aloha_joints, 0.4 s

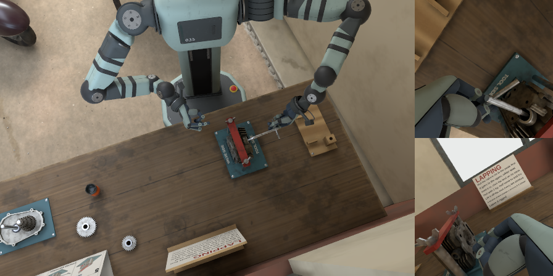R joints 50 45 57 131 -67 25 -70, 378 -15 101, 28 94 -17, 96 -29 -1, 0, tips 17 37 67, 15 40 104, 5 37 62, -8 34 55. L joints 121 72 47 117 43 -22 59, 432 208 129, 19 -94 -29, 2 -29 96, 0, tips 12 -46 100, 20 -40 104, 4 -33 99, -9 -36 47. Torso joints 770. Base. Camera 834 -45 1335, -31 2 -95, 13 99 -2
[2.111, 1.254, 0.826, 2.041, 0.745, -0.380, 1.028, 0.00, 0.012, -0.046, 0.100, 0.020, -0.040, 0.104, 0.004, -0.033, 0.099, -0.009, -0.036, 0.047, 0.872, 0.778, 0.995, 2.288, -1.178, 0.440, -1.219, 0.00, 0.017, 0.037, 0.067, 0.015, 0.040, 0.104, 0.005, 0.037, 0.062, -0.008, 0.034, 0.055, 0.770, 0.000, 0.000, 0.000]

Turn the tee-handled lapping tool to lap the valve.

[1.942, 0.945, 0.853, 1.540, 0.900, -1.170, 1.551, 0.00, 0.019, -0.075, 0.077, 0.013, -0.020, 0.093, 0.003, -0.023, 0.093, -0.009, -0.036, 0.047, 0.870, 0.773, 0.996, 2.289, -1.180, 0.444, -1.225, 0.00, 0.018, 0.037, 0.068, 0.015, 0.040, 0.104, 0.005, 0.037, 0.062, -0.008, 0.034, 0.055, 0.770, 0.000, 0.000, 0.000]
